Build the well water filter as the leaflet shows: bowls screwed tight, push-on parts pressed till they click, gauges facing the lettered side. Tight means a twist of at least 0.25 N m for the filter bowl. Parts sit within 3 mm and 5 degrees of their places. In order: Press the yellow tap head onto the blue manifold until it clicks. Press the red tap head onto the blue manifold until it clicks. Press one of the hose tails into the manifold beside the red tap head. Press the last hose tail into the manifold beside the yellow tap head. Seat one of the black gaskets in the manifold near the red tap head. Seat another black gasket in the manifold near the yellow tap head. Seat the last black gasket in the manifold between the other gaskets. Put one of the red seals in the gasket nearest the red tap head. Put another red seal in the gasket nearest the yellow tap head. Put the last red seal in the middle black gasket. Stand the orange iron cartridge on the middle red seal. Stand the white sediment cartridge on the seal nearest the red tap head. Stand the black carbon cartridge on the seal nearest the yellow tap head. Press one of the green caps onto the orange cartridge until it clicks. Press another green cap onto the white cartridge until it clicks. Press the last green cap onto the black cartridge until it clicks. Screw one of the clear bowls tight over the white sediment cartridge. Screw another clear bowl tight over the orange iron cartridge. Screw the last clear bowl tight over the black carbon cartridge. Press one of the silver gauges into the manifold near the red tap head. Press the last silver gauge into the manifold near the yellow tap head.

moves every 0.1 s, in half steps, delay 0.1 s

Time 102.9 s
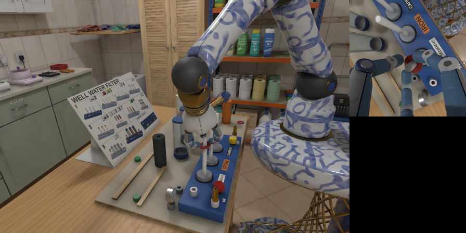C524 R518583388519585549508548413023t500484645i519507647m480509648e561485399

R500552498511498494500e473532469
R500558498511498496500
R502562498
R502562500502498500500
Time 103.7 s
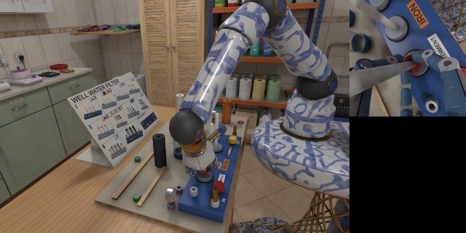C524 R518604388521581555511554416023t500484645i519506647m479508647e551498390

hold
hold
Rt500499500i494500498m507500497
Rt500495501i499503499m503502498
Rt500489501i504506500m498505499
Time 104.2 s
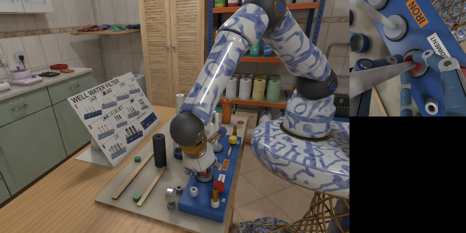C524 R518604388520581554511553416023t500484645i518507647m479507647e551498390

Rt500488501i507508500m496506500
Ri508507500m495507500
Ri505504500m496507500
Ri502501500m496507500
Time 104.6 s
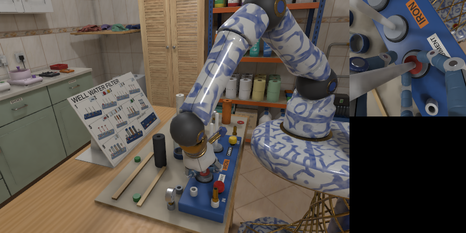C524 R518604388520581554511553416040t500471646i525514646m476511646e551498390

Rm497506501
Rm496506501
Rm496506502
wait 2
R498474500m496506503
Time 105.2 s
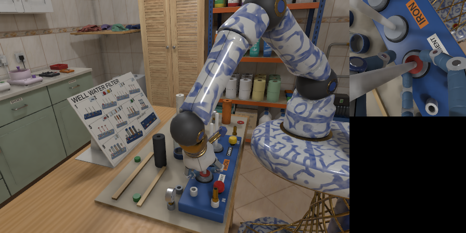C524 R518604388520581554511553416042t500471646i526515646m476514645e551498390

R498448500
R500434500498504502500m500500501
R500432500497506505500m502496499
R500430500495508507500
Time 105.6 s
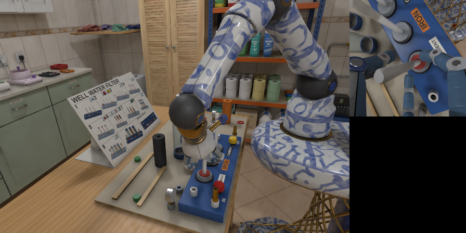C524 R518591388520583552508552415045t500471646i526515646m473518648e557491394

R500432502494512509500m502497499
R501432504492514512500
R504432509492516512500
R510438520492516512500
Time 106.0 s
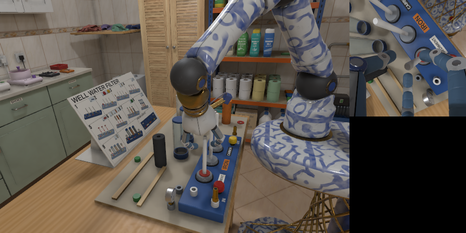C524 R518576388517587546494547412043t500471646i526515646m474515647e565482400

R515444532490516512500
R522458544490516512500
R528474553492518510500
R531490559492518510500
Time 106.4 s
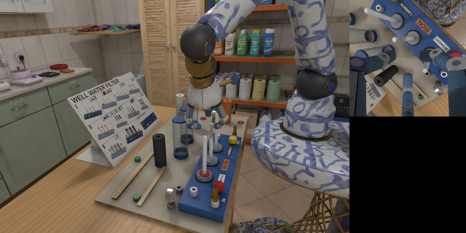C524 R523567397514592537479539410043t500471646i526515646m475515647e578474408

R531500561490518510500
R533506560490518510500
R531508561490516510500
R531508559490516508500
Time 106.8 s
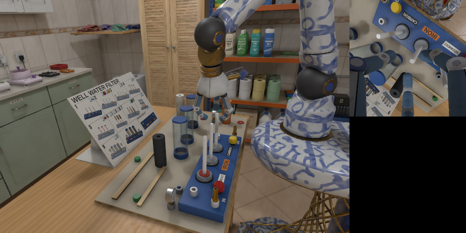C524 R530569410510595528465530411043t500471646i526515646m475515647e590469415

R531508561490518508500
R531508561491518508500
R531508561491518508500
R531510561490518508500
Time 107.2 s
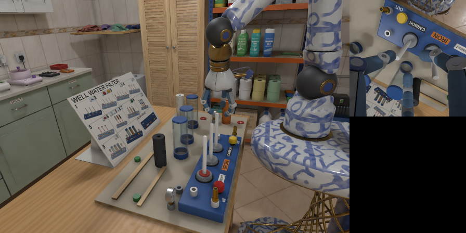C524 R537571424507598519451520415043t500471646i526515646m475515647e601467419

R531510561489518506500
R531508561489518506500
R533508558489518506500
R533510558489518506500
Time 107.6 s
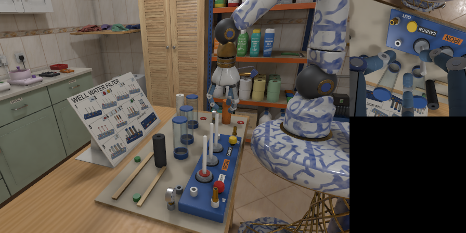C524 R544573436504600509439510421043t500471646i526515646m475515647e609466421

R531510561491518506500
R531510561491518504500
R531510561489518504500
R531508561489518504500
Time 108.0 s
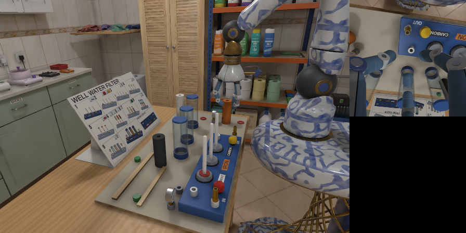C524 R551575450500600500429500430043t500471646i526515646m475515647e611467423

R531510561488518503500
R531510561490518502500
R531510561490518502500
R531510561488518503500
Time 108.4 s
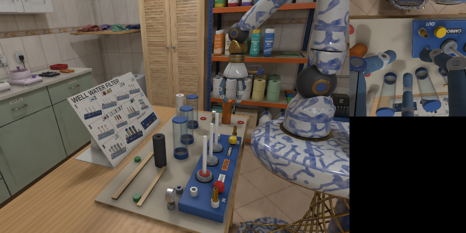C524 R558578463497600491420492441043t500471646i526515646m475515647e608467425

R531510561488518503500
R531510561488518501500
R531510561488518501500
R531512561488518501500
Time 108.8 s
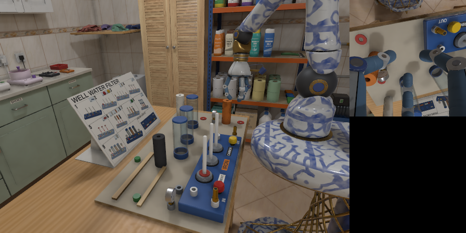C524 R564580476493598481413485454043t500471646i526515646m475515647e598468431

R531514561488518501500
R531518559488518501500e441524549
R531524557487518499500
R527534551487518499500
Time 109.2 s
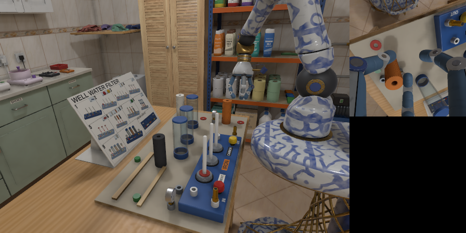C524 R572585490489595471407480469043t500471646i526515646m475515647e585473443

R524544544487518499500
R519554533487516499500
R513560524487516499500
R509564514490514500500
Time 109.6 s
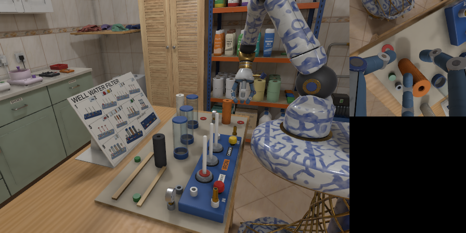C524 R575597496486592463404479483043t500471646i526515646m475515647e577483459

R504566507494510499500
R502564502496508499500e476540540
R500554500
R500532500500502500500
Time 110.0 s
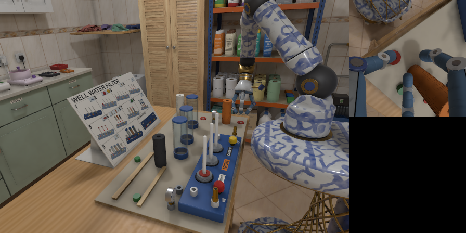C524 R576609497485590460403479488043t500471646i526515646m475515647e572492469

hold
hold
hold
R500514500
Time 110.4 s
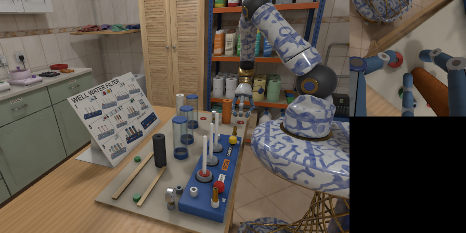C524 R576610497485590460403479489043t500471646i526515646m475515647e572493469

R500530502
R498536502
R498530502502500500500
R500518500
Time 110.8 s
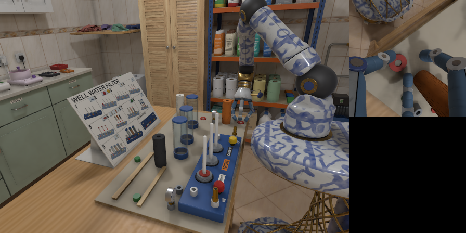C524 R575617497485591460403479489043t500471646i526515646m475515647e571497473

hold
hold
R502502498t500502500i498499500m502498500
Rt500507500i493496500m507495500
Rt500511500i490494500m510493500
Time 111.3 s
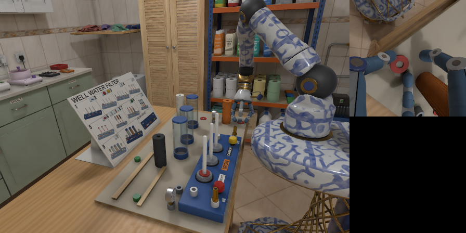C524 R576618497485591461403479489041t500472646i525514646m475515647e571497473

R502500500t500511500i490494500m510493500
Rt500502500i497498499m503498499
Rt500505498i494497497m509494496
Rt500506497i494497496m510493494
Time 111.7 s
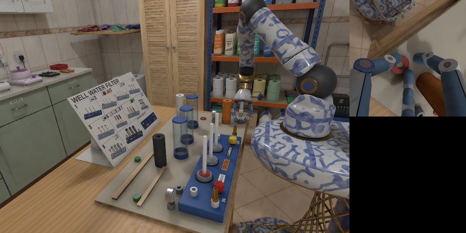C524 R576617497485591461403479489025t500480647i516509646m482512648e571497473

Rt500505498i495498498m508494496
Rt500503499i500500501m504494498
Ri503501501m502494498
hold
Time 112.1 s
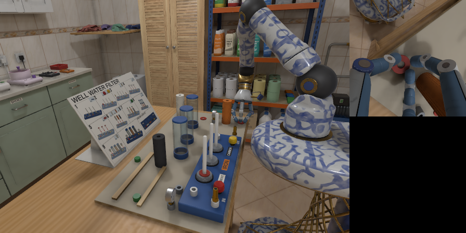C524 R576618497485591461403479489021t500480646i512507644m484513647e571497473

hold
R500470500
R498436500
R500414498e512454452
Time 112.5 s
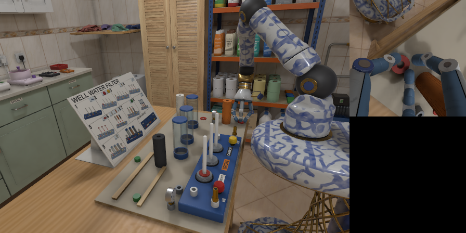C524 R576613497485591461403479489023t500479647i514508644m484513646e573493470

R500402498
R495398495
R491402488498498498500
R484412471498494498500
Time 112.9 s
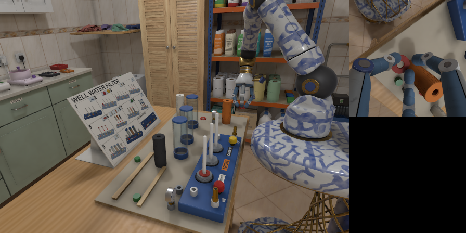C524 R575592496485591462403479489023t500479647i514508644m484513646e578482457

R472424455498490500500
R464440436500488500500
R457456423500488500500
R451466416498486500500
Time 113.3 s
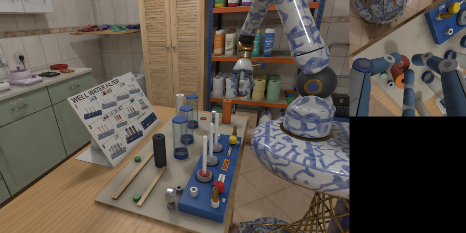C524 R569577485488591461404480481023t500479647i514508644m484513646e587473442

R449472413498486498500
R448476411498486498500
R450476410498486500500
R451474412498488500500
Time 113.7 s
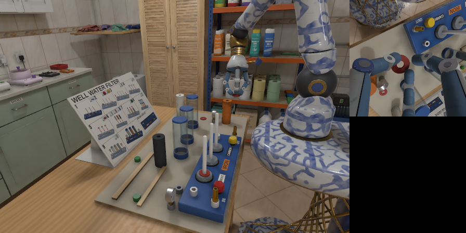C524 R558571466493592460406480472023t500479647i514508644m484513646e596468431

R451474412498488500500
R449476413496486501500
R449476413496486501500
R448478411498488500500
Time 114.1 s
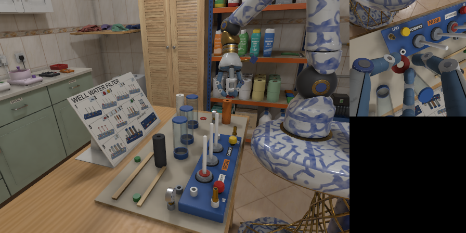C524 R546565445498591459410480461023t500479647i514508644m484513646e602467426

R451484412498488502500
R457500425497492503500
R468516444
R480530463498500500500
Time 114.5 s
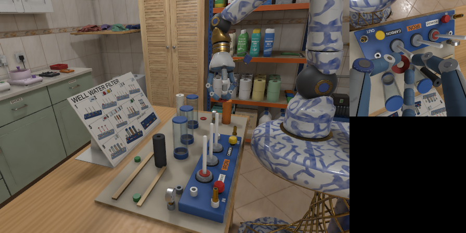C524 R538564430500591459412480456023t500479647i514508644m484513646e600467424

R489536478
R494524491
hold
hold
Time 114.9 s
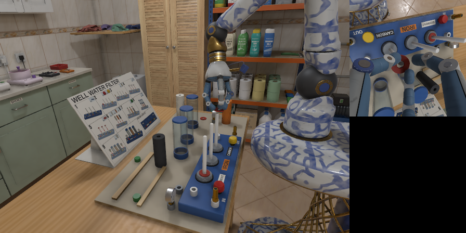C524 R535570426500591458412480456023t500479647i514508644m484513646e596468424

hold
R495508497
R489516496498500498500
R491520498497500497500
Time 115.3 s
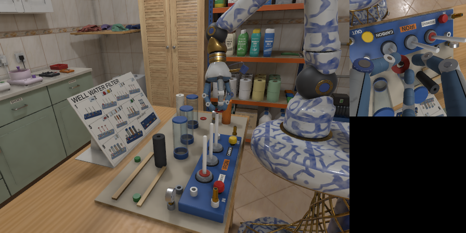C524 R535571425500591458412479456023t500479647i514508644m484513646e594468425

R496520501499500496500
R498518500499500494500
R498518500498500490500
R496518501497500486500
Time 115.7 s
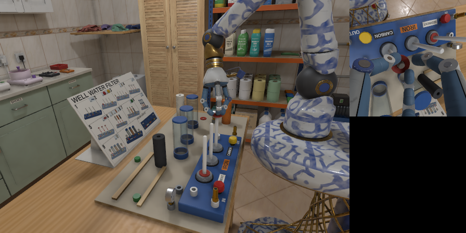C524 R533575425504590456412483457023t500479647i514508644m484512646e588470425

R496516501495500485500e453514498
R496516501495500487500
R496520501495500487500
R498530502494502489500
